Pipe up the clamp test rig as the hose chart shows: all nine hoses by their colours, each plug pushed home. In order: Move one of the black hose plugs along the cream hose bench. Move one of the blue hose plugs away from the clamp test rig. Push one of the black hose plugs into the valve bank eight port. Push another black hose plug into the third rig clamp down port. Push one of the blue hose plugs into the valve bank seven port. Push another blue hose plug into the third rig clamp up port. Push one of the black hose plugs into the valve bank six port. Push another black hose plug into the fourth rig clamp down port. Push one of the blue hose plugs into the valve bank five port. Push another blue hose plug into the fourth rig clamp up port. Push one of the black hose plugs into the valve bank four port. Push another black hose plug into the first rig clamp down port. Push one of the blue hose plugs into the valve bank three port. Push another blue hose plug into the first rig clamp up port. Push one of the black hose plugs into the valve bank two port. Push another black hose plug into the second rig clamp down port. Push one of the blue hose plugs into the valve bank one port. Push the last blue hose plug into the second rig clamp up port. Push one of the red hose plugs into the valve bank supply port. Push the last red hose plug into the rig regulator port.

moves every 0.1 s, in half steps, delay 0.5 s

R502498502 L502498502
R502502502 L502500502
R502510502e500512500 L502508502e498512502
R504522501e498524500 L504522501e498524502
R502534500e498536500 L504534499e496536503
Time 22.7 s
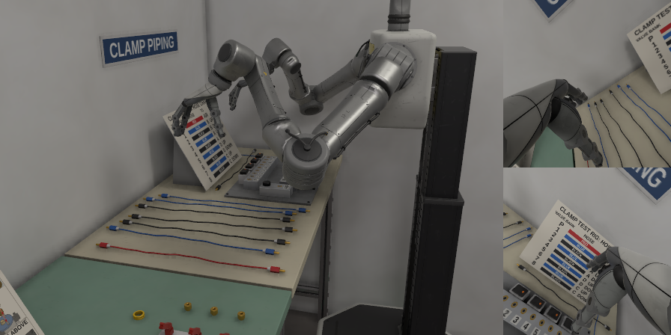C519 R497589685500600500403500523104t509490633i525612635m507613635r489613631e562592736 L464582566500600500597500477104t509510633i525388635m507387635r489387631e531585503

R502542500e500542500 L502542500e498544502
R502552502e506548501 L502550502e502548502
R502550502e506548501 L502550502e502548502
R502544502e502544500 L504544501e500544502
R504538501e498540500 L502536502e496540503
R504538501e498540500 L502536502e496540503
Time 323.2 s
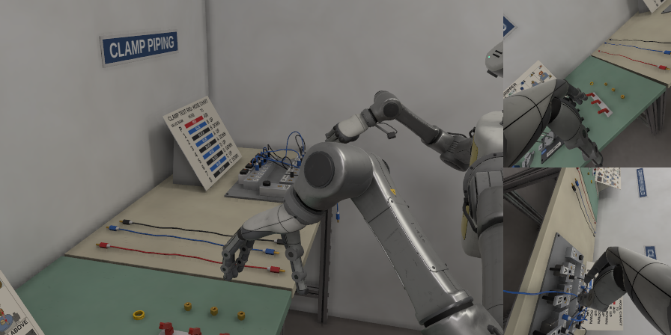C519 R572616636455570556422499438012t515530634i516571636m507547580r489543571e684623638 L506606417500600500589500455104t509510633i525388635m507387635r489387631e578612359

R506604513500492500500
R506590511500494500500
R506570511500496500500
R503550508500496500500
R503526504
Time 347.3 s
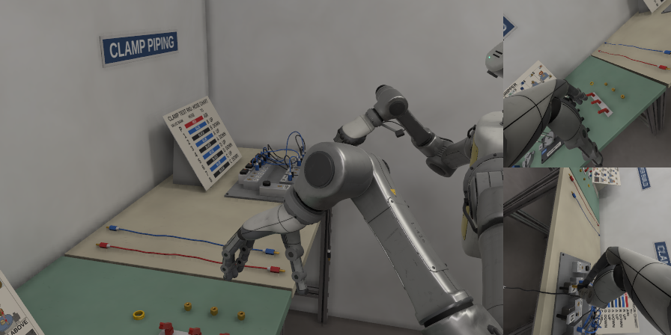C519 R571616625470578555413501451000t517539634i517561635m507549568r489547560e666626638 L506606417500600500589500455104t509510633i525388635m507387635r489387631e578612359

R392504535505506507500t505534483
R392504535505506505500t505534483
R392504533505504505500t505534483
R392504533505504505500t505534483
R392506533505506507500t505534483
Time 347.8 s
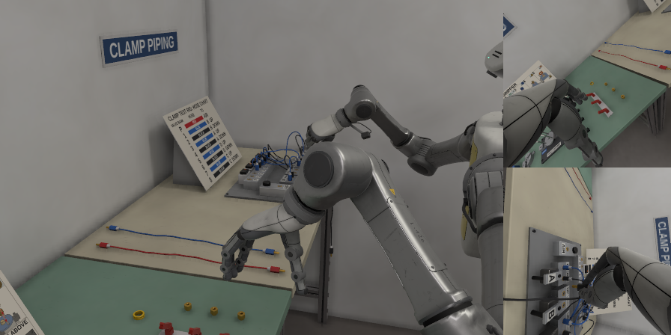C519 R546617639476575562407500464000t517539634i517561635m507549568r489547560e646626637 L506606417500600500589500455104t509510633i525388635m507387635r489387631e578612359

R396512532t505534483
R415532525503504506500t505534483
R440546519t505534483
R469550507503500506500t505534483
R490542500t505534483
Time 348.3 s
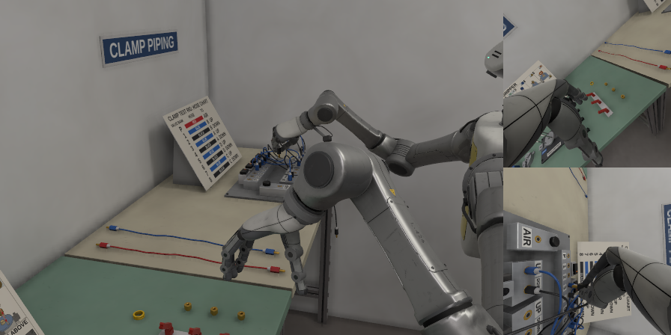C519 R518620649478572566405498469000t517539634i517561635m507549568r489547560e625623631 L506606417500600500589500455104t509510633i525388635m507387635r489387631e578612359

R500526498t505531485i507468483
R500510498t504524491i505475489m500500499
Rt502516495i503483493r499501499
Rt502515495r499500500
Ri503484493
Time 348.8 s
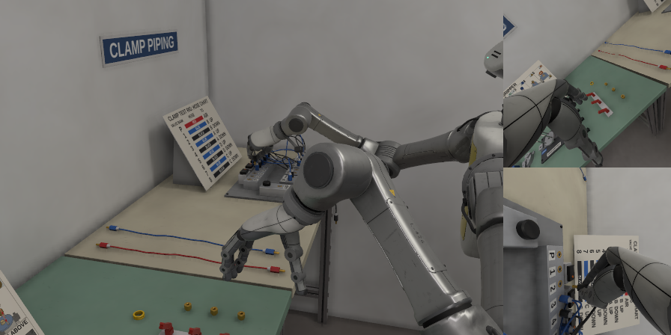C519 R502631654478570567404497472000t517539634i517561635m507549568r489547560e617625625 L506606417500600500589500455104t509510633i525388635m507387635r489387631e578612359

Rt503517494i503484494r500500501
hold
R504504499502502502500
R506510499
R506512499
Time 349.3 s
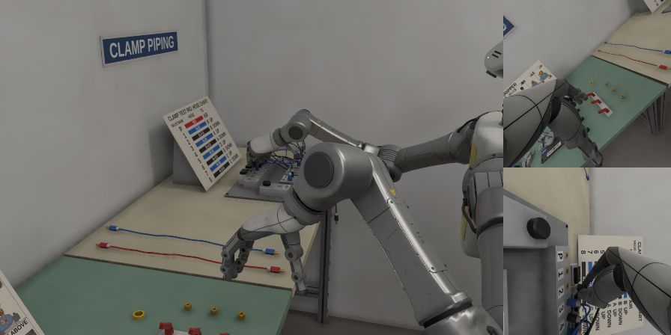C519 R501634654477570568404496472001t516538634i517561635m507549567r488547559e617626625 L506606417500600500589500455104t509510633i525388635m507387635r489387631e578612359

R504510501
R502512502
R502512500
hold
Rt503518494i503481493m500500501
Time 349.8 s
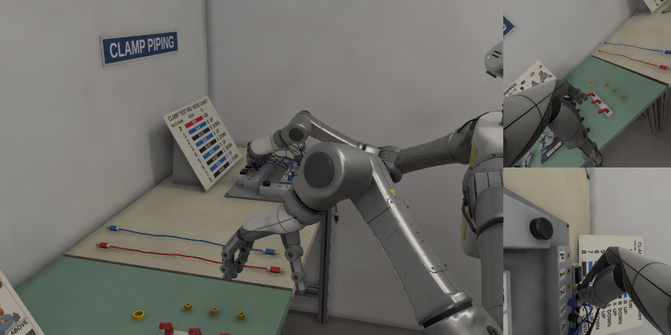C519 R502635654477569569404495472001t517538634i518562636m507549567r489547560e618628625 L506606417500600500589500455104t509510633i525388635m507387635r489387631e578612359

R502502502t504522492i504478490
Rt504525490i504474488
Rt505529488i506472486
Rt505532485i506469484
R502502502t506536483i507466481
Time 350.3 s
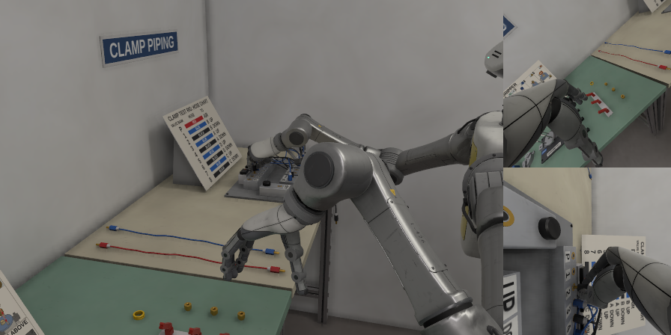C519 R502638654477569569404495473001t517538634i518562636m507549567r489547560e618629624 L506606417500600500589500455104t509510633i525388635m507387635r489387631e578612359

R502506502t506535483
R502510502t506535483
R503518504t506535483
R503522504t506535483
R503524504t506535483
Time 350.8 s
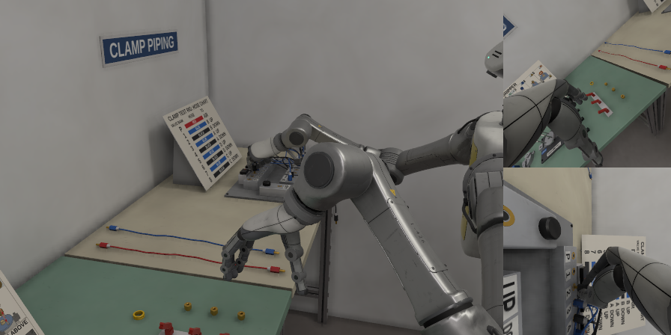C519 R502638654477569569404495473000t517538634i518561635m507549568r489547560e618629624 L506606417500600500589500455104t509510633i525388635m507387635r489387631e578612359

R501524504t506535483
R501520504t505535483
Rt505535483
Rt505535483
R501514504t505535483
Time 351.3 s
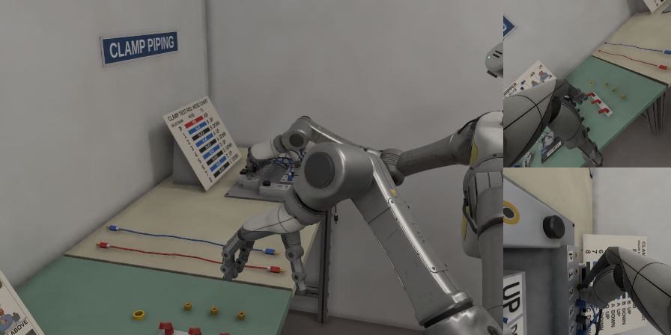C519 R502640654477569569404495472000t517539634i517561635m507549568r489547560e619630623 L506606417500600500589500455104t509510633i525388635m507387635r489387631e578612359

R503508504t505535483
R502500502t505535483
R502496502t505535483
R502492500t506535483
Rt506535483
Rt505532485i506469483
